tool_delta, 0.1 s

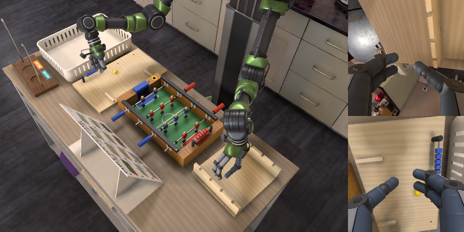R -371 1045 1135, -10 99 1, -67 -8 74, 23, tips 0 -21 145, 12 19 146, -12 19 146. L 194 1007 522, -36 81 -47, 84 50 22, 25, tips 0 21 145, 12 -21 147, -12 -21 146. Base. Camera 2056, 1 78 62, 100 -1 0

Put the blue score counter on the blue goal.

R501562536499495499501t500500500i500500500m500500500 L500500500500500500501t500500500i500499500m500499501 B500500500
